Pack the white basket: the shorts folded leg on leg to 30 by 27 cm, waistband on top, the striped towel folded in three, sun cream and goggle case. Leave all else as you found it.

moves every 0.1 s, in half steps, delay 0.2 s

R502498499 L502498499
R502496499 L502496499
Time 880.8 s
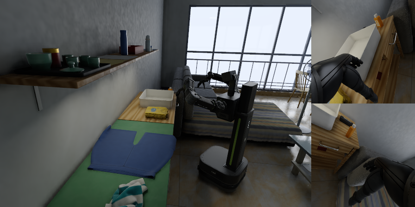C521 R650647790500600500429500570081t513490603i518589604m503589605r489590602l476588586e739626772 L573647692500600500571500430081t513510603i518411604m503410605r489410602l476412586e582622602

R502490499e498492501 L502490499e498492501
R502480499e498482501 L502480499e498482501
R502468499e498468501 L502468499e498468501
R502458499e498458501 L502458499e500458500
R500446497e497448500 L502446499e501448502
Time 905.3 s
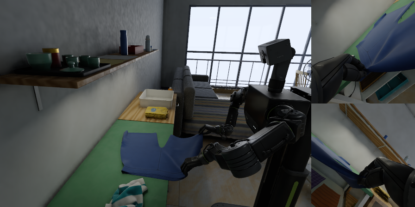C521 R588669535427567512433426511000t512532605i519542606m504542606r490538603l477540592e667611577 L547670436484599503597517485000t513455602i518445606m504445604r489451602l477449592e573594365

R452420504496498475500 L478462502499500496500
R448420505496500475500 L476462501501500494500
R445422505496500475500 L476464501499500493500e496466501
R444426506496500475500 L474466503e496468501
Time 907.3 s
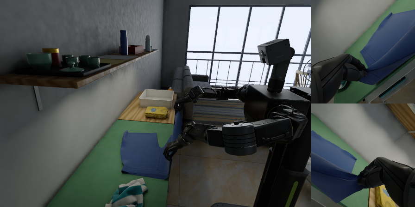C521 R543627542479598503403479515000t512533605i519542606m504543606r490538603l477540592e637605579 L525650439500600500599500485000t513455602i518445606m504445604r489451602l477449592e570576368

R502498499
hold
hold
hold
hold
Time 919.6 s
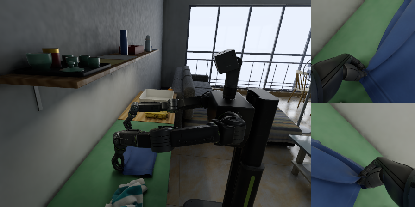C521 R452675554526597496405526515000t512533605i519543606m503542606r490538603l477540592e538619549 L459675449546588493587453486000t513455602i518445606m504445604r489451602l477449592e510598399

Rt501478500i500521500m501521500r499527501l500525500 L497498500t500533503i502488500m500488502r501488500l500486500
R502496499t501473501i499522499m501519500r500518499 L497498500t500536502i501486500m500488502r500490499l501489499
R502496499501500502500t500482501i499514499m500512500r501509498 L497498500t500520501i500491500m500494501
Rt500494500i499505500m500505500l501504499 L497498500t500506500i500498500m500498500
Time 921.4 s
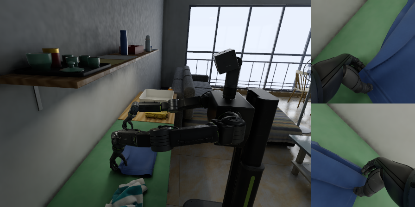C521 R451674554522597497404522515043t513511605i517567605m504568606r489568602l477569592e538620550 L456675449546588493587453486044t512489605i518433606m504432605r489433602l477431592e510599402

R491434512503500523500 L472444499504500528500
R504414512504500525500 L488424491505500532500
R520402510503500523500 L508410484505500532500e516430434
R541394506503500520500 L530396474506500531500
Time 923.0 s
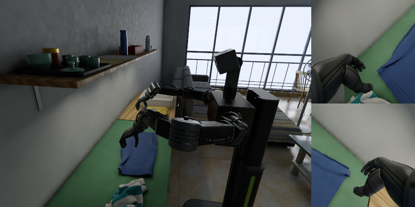C521 R478631556499600501401499515043t513511605i517567605m504568606r489568602l477569592e568604585 L472632439502600500599498485044t512489605i518433606m504432605r489433602l477431592e527573367

hold
hold
R504498499 L503498498
hold
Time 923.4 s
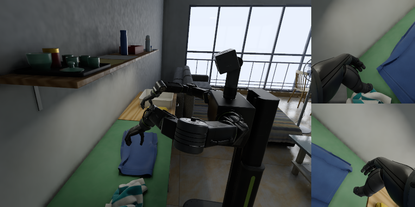C521 R487628555499600501401499516043t513511605i517567605m504568606r489568602l477569592e575599588 L478628438499600500599501485044t512489605i518433606m504432605r489433602l477431592e530572364

hold
R492508499501498504500t500497500i500503500m500502500r500503500l500503500 L499508506500500503500t500502500i500497500m500498500r500497500l500497500
R479520499502498509500t500493500i500507500m500507500r500507500l500505500 L495522517501500507500t500507500i500493500m500494500r500493500l500495500
R458544498502496516500 L486544531502500516500t500506500m500494500
R440562499503494523500 L479562544503500523500
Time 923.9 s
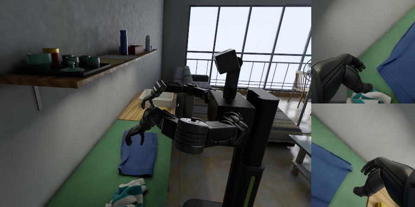C521 R487628555500600500401500515044t513511605i517568605m504568606r489568602l477570592e575599588 L478628438499600500599501485044t512489605i518432606m504432605r489432602l477430592e530572364

R431576496502492529500l500502500 L475576553504500528500l500499500
R429582494502490532500 L473584557505500532500l500499500e451548554
R434586494502492534500 L472588558506500533500l500498500e450558562
R440588491503492536500 L472590558507500535500e452566566
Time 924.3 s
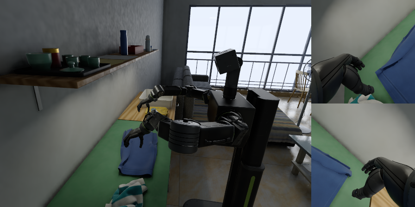C521 R479636555490600502401490513057t513505605i517574605m503574606r489575602l477575592e573603587 L475636444490599501598510485056t512495605i518426606m503426605r489426602l477426592e525576369

R445592492503492539500 L469592555507500535500
R450594491504490540500 L469594555507500538500
R456596489502490542500 L468596553508502539500
R460594488502490542500 L468594550507502541500e476596570
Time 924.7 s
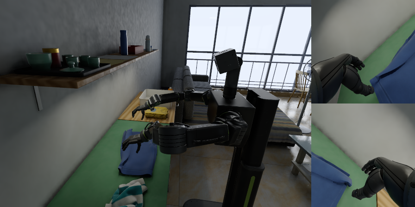C521 R468650555473596502404473508057t513504605i517574605m503574606r489575602l477575592e571611584 L469650452473596503595527486057t512495605i518426606m503426605r489426602l477425592e517585378

R473582488502492534500 L472580542507502535500
R483564491501494527500 L479562532505500529500
R492538493501496517500 L489536519
L496518508
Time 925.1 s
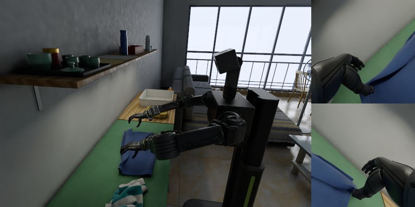C521 R460664553453588501412453503057t513504605i517574605m503574606r489575602l477574592e570623579 L463664461455589506588546486057t512495605i518426606m503426605r489426602l477425592e513599388

R500506497
hold
hold
L502500499
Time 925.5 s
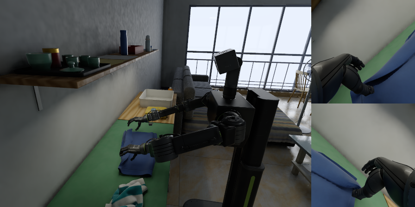C521 R459668553447585500415447501057t513504605i517574605m503574606r489575602l477574592e571629577 L462669463448585508584553487057t512495605i518426606m503426605r489426602l477425592e513604392

hold
hold
R500498497
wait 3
R499502498 L500502500501500502500
R497508500500500503500 L499506498
R494514499501500504500 L496512501501500504500
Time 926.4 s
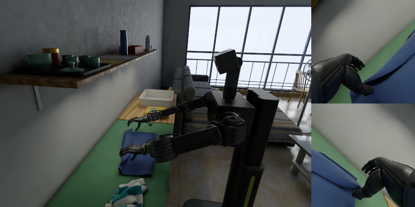C521 R458669553447585500415447501057t513504605i517574605m503574606r489575602l477574592e571629577 L462669463448585508584553487057t512495605i518426606m503426605r489426602l477425592e513605392

R492518499501500507500 L493516501501500507500
R488518501501500507500 L488518501
R486520501501500507500 L487518503501500507500
R484516502 L485516504
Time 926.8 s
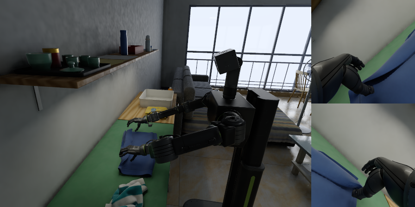C521 R457670553445584501416445501057t513504605i517574605m503574606r489575602l477574592e571631575 L461670463446584508583554487057t512495605i518426606m503426605r489426602l477425592e513606393

R483512501 L484512505501500504500
R478506502 L477508506e496504521
R476502499 L475504507
R473500495 L472502509
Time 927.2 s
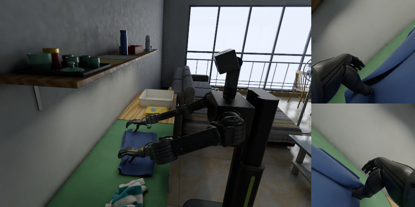C521 R455673553443582500418443501057t513504605i517574605m503574606r489575602l477574592e570635572 L459673464444583508582557487057t512495605i518426606m503426605r489426602l477425592e513609395

R475498494 L473500511
R481498489 L479500512
R489498486 L483500511
R495498481 L490498513
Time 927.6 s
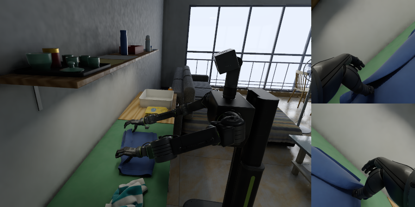C521 R450674553443582501418443501057t513504605i517574605m503574606r489575602l477574592e566635570 L454674466443582508581557487057t512495605i518426606m503426605r489426602l477425592e512609397

R499498476 L494498515
R499496470 L497498515
R500496467e489504489 L498498514
R498496466e489504489 L500496516
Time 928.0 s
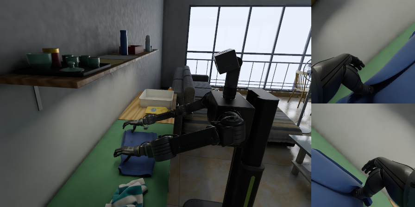C521 R449674551443582501418443501057t513504605i517574605m503574606r489575602l477574592e564635568 L451674468443582508581557487057t512495605i518426606m503426605r489426602l477425592e512610400

R498496466e489504489 L500496516
R500496467e490506487 L500496513
R501496469e493506488 L500496513
R502496470e493506488 L501496512
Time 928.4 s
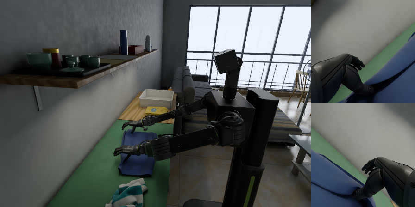C521 R448674546443582501418443501057t513504605i517574605m503574606r489575602l477574592e563636567 L451674470443582508581557487057t512495605i518426606m503426605r489426602l477425592e512610402

R502496470e493506488 L501498512
R504496469e493506488 L501498512
R504496469e493508488 L500498510
R504496469e494506489 L502496509
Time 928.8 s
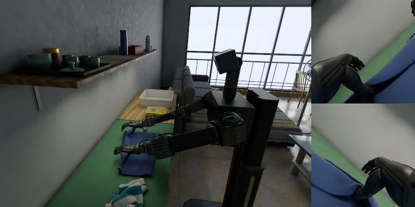C521 R448674542443582501418443501057t513504605i517574605m503574606r489575602l477574592e562637565 L451674472443582508581557487057t512495605i518426606m503426605r489426602l477425592e511610404

R505496473e494506489 L501496507
R503496478e495504491 L502496506
R504496482e497504492
R503498488e496502495 L502498503
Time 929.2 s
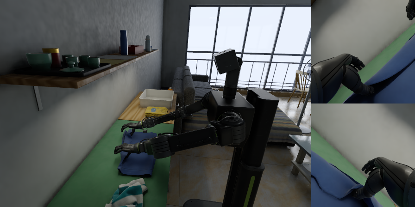C521 R448673537443582501418443501057t513504605i517574605m503574606r489575602l477574592e562638564 L451674474443582508581557487057t512495605i518426606m503426605r489426602l477425592e511611405

hold
hold
hold
hold
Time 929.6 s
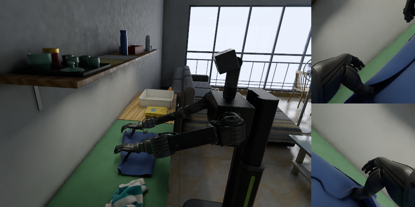C521 R449673535443582501418443501057t513505605i517574605m503574606r489575602l477574592e562639563 L451673475443582508581557487057t512495605i518426606m503426605r489426602l477425592e511611406

Rt500505500i500495500m500495500r500494500l500496500 L504498499t500496500i500504500m500505500r500505500l500504500
R504500499l500496500 L506500498l500504500
R506500501i500495500m500495500l500498500 L506502498t500496500m500505500r500505500l500503500
R507502499t500504500i500495500m500495500r500495500l499501499 L508502497t500496500i500504500m500505500r500505500l499499499
R507502499t500504500i500495500m500495500r500495500l499503498 L506502498t500496500i500504500m500505500r500505500l499497498
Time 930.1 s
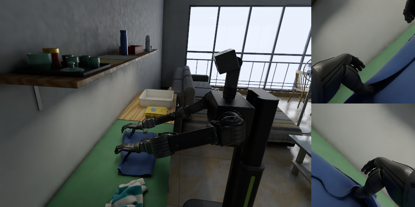C521 R449673535443582501418443501049t513508605i517570605m504570606r489570602l478569593e562639563 L451673475443582508581557487050t512492605i518429606m504430605r489430602l478431593e511611406

R507502499t500504500i500495500m500494500r500495500l499504498 L508502497t500496500i500504500m500505500r500505500l499496498
R507502499t500504500i500495500m500494500r500495500l499507498 L506502498t500496500i500505500m500505500r500505500l499492498
Rt500504500i500495500m500494500r500495500l499507498 L506502498t500496500i500505500m500505500r500505500
R507500499t500504500i500495500m500494500r500495500 L506502498t500496500i500506500m500505500r500505500
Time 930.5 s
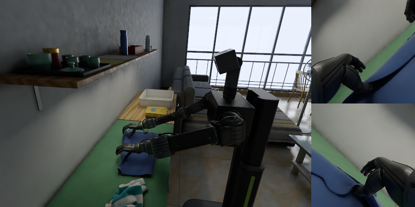C521 R450674535443582501418443501039t513512605i517564605m504564606r489564602l478569593e562639563 L452674475443582508581557487041t513488605i518434606m504436605r489436602l478432593e511611406

R507500499t500504500i500495500m500494500r500495500 L506502498t500495500i500506500m500505500r500505500
R507502499t500504500i500495500m500494500r500495500 L508502497t500495500i500506500m500505500r500505500
R507502499t500505500i500495500m500494500r500495500 L508502497t500495500i500507500m500505500r500505500
Rt500505500i500495500m500494500r500495500 L509502498t500495500i500507500m500505500r500505500
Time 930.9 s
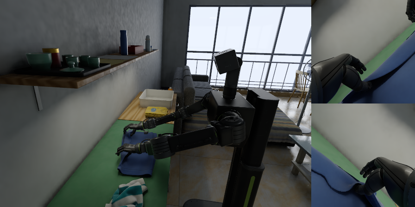C521 R450674535443582501418443501029t513516605i517559605m504557606r489559602l477572593e563639564 L452674475443582508581557487031t513484605i518440606m504441605r489441602l477425592e512611405

R506500501t500505500i500495500m500494500r500495500 L507502499t500495500i500507500m500506500r500505500
R506502501t500505500i500495500m500494499r500495500 L507502499t500495500i500507500m500506500r500505500
R507502499t500505500i500495500m500494499r500495500 L506502498t500495500i500507500m500506500r500505500
R507502499t500505500i500495500m500494500r500495500 L506502498t500495500i500507500m500506500r500505500
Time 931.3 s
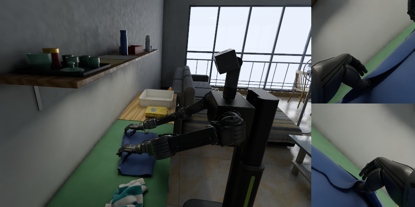C521 R451675535443582501418443501017t513522605i517553605m504550606r489553602l477572592e564640564 L453675475443582508581557488017t513478605i518448606m504448606r489447602l477425592e512612405

R507502499t500505500i500495500m500495500r500495500 L506502498t500495500i500507499m500506500r500505500
Rt500505500i500494500m500495500r500495500 L506502498t500495500i500508498m500506500r500505500
R507500499t500505500i500494500m500494500r500495500 L506502498t500495500m500506500r500505500e500498503
Rt500506500i500494499r500495500 L506500498t500494499m500506499r500505500e498496507
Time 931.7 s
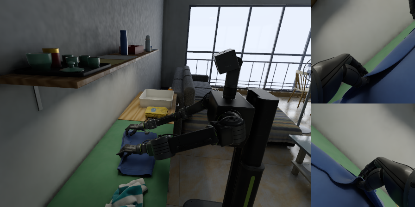C521 R452675535443582501418443501004t513528605i517546606m504543606r489546602l477573592e564640564 L454676474443582508581557487002t513471605i518457606m504456606r489454602l476425592e512612405

Rt500507499i500494498r500495500 Lr500505500
R502498499t500505498i500497499m500497498r500495500 Lt502479492i498511495m500507496r500504500l501501500
Rt502522491i499488495m501492495 Lt504464481i497520490m501511493
Rt505537480i497479489m502488492l501500500 Lt507455469i496527484m502515490l500502501
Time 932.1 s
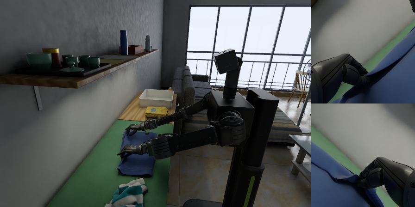C521 R452675535443582501418443501000t513529606i518542606m503541607r489540602l476573592e565640564 L455676474443582508581557487000t513471606i518458605m503459607r489460602l476425592e512612405

Rt507546469i495474484m502485490
Ri494476485m502484490 Ll500499500
Ri495475485
hold
Ri496474484 L502500499t507456469
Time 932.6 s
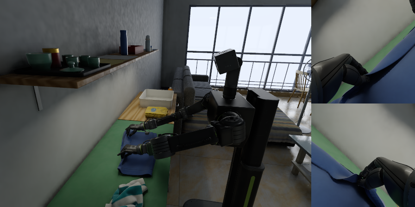C521 R452675535443582501418443501000t513530605i518542605m503541607r489538602l477573592e565640564 L455676474443582508581557487000t513470605i518459605m503459606r489462602l476427592e512612405

hold
R503492500499500498500 L502494499500500497500
R501484502499500496500 L502486499501500494500
R501468504500500490500 L503474498499500488500
R501456507500500484500 L503464498498500484500
R499446511501500479500 L502456496497502480500
R499444511500500477500 L502454496495500478500
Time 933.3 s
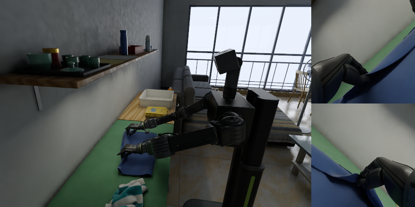C521 R452674535444583500417444501000t513530605i518542605m503541607r489538602l477573592e564638565 L455675474445583508582556488000t513470605i518458605m503459606r489462602l476427592e511610405

R500450510500500480500 L502458496498500481500
R502462506500500484500 L502466496499500486500
R504474505500500490500 L502478496498500491500
Le499484498
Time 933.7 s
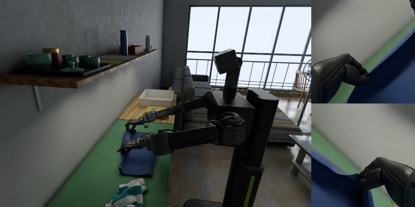C521 R452667537452588500412452502000t513530605i518542605m503541607r489538602l477573592e561629570 L455669474453588507587547486000t513470605i518458605m503459606r489462602l476427592e510604402

hold
hold
hold
hold
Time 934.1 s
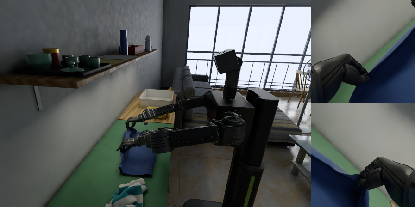C521 R452663538457590500410457502000t513530605i518542605m503541607r489538602l477573592e560626571 L455666474458591506589542486000t513470605i518458605m503459606r489462602l476427592e510601401

R502498499
hold
hold
hold
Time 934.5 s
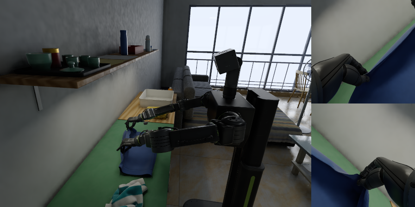C521 R452663538457590500410457502000t513530605i518542605m503541607r489538602l477573592e560626571 L455666474458591506589542486000t513470605i518458605m503459606r489462602l476427592e510601402

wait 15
R506488501500498497500 L508488497500502497500
R511474501501496494500 L513476497499502493500
R521456504500494490500e501456524 L522460495500504490500
R531442504502492486500 L531448494497504487500
R539430505502490483500 L538436490498504484500e501446476
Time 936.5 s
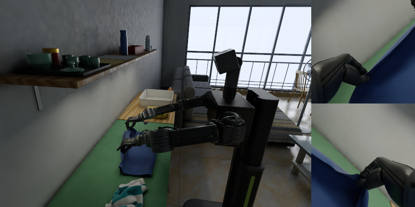C521 R453662538458591500409458501000t513530605i518542605m503541607r489538602l477573592e560625572 L456665474459591506590541486000t513470605i518458605m503459606r489462602l476427592e510600401

R545422503501488482500e506452523 L544432488496504482500e505440473
R552422502501488482500e518442532 L549430487496504482500e509440475
R557422501501490482500 L551434488496506482500e509442473
R561428500502490483500 L554440488495506484500e510448474
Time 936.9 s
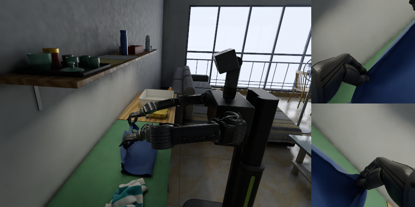C521 R458653539465594499406465497000t513530605i518542605m503541607r489538602l477573592e561616577 L461656473466594506592534483000t513470605i518458605m503459606r489462602l476427592e510593397

R563430499500492484500 L557444488496506485500
R568434495502492486500 L559448487496504485500
R572434494502492486500 L561450487497504487500
R578438492503492488500 L563454486497504487500t505457470
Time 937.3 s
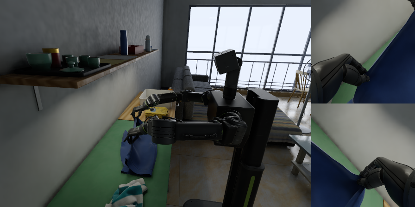C521 R467642539474596497404474491000t513532605i518542605m503539606r489538602l477573592e565609582 L469647472474596506594526480000t514469605i518458606m503459606r489462602l476427592e512585393

R581440493501494489500 L566458486496504488500e511466479
R584446490501494489500 L567462485497504490500t505458470m501510494e513454484
R585450489501494489500 L569466487497504490500e515444493
R585456489503494490500 L569472487497504490500e518436496
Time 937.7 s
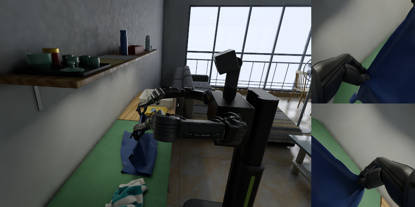C521 R476634538479598497403479488000t513532605i518542606m503539606r489538602l477573592e570604586 L477641470480598505595521478000t515467604i519456606m504464604r489462602l476427592e514580389

R588460489503496490500 L567476485495504491500e518438501
R588466489503496490500 L567480485497504492500e517446499
R590470488501496492500 L569484484497504492500e518450501
R590474485501496492500 L570488486497504492500e518450504
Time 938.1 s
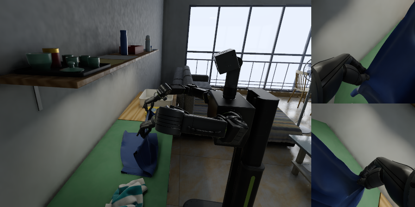C521 R489626536484599497402484485000t513533605i518542606m503539606r489538602l477573592e577599589 L488636469485599504596516475000t515467604i519456606m504465604r489462602l476427592e516571388

R593478485502496493500 L569490484497504492500m501509494e518456504
R589480486502496493500 L566492486e516458508
R583484488501496494500 L561494487498502494500e517456509
R568488490 L551496488e516464510
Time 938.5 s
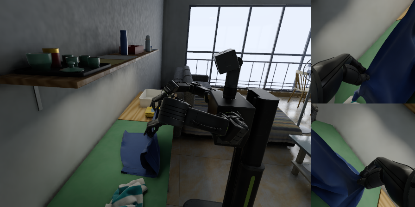C521 R503622534488599497402488483000t513533604i518543606m503539606r489538602l477573592e585596591 L498633467488599503596512473000t516467604i519456606m504465604r489462602l476427592e519563389

R555492492 L540498489498502497500e511474507
R536494494500498497500 L527498492
R520496497
L506500495
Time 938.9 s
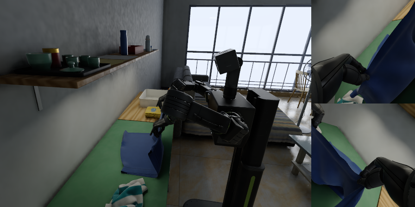C521 R516620532490599498402490481000t513533604i518543606m503539606r489538602l477573592e592594593 L508632466491600503595510472000t516467604i519456606m504465604r489462602l476427592e521557390

hold
hold
hold
hold
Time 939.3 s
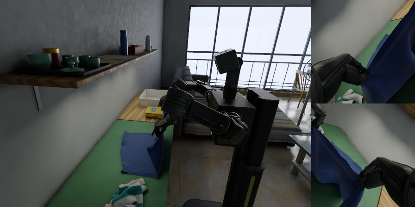C521 R518620532491600498402491481000t513533604i518543606m503539606r489538602l477573592e594593593 L509632465491600502595509471000t516467604i519456606m504465604r489462602l476427592e521556391

hold
hold
hold
hold
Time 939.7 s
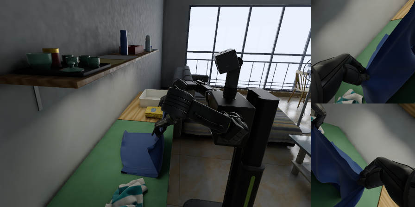C521 R518620532491600497402491481000t513533604i518543606m503539606r489538602l477573592e594593593 L509632465491600502595509471000t516467604i519456606m504465604r489462602l476427592e521556391

hold
hold
hold
hold
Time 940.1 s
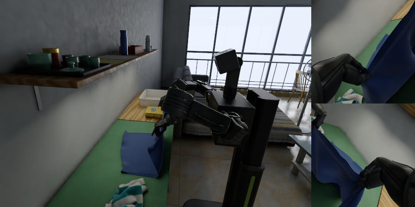C521 R518620532491600497402491481000t513533604i518543606m503539606r489538602l477573592e594593593 L509632465491600502595509471000t516467604i519456606m504465604r489462602l476427592e522556391

hold
hold
hold
hold
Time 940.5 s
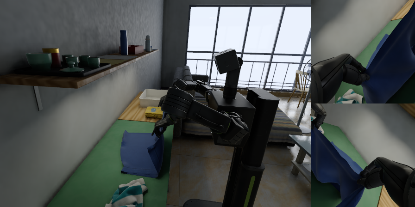C521 R518620532491600497402491481000t513533604i518543606m503539606r489538602l477573592e594593593 L509632465491600502595509471000t516467604i519456606m504465603r489462602l476427592e522556391

hold
hold
hold
hold
hold
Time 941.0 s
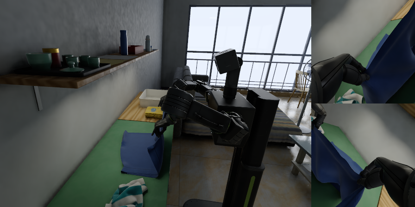C521 R518620532491600497402491481000t513533604i518543606m503539606r489538602l477573592e594593593 L509632465491600502595509471000t516467604i519456606m504465603r489462602l476427592e522556391

hold
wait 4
R491490502502498499500 L493498498
R479484506 L483494498
R462474510502494499500 L470492501500500497500
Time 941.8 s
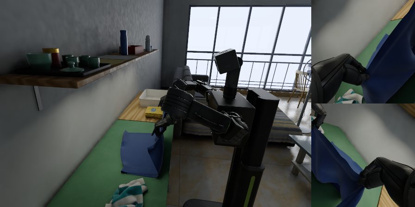C521 R518620532491600497402491481000t513533604i518543606m503539606r489538602l477573592e594593593 L509632465491600502595509471000t516467604i519456606m504465603r489462602l476427592e522556391

R449470512502492499500 L458492502
R436468515500490497500 L447492504499500496500
R427472517502490496500 L440494504i494530482
R422480518502490496500 L437498504498500494500e497506502
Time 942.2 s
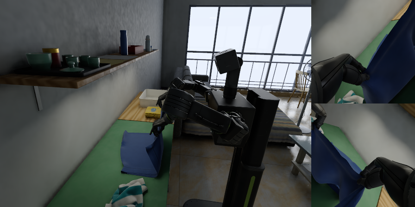C521 R514617533492600498403492478000t513533604i518543606m503539606r489538602l477573592e590594592 L506631466492600502595508471000t516466604i519455606m504466603r489462602l476427592e522557390

R421490516503488495500 L437502504498500494500
R421502513503488495500 L438510503497500492500
R421516513505488493500 L440518504497500492500
R421530513504490492500 L440528504495500491500
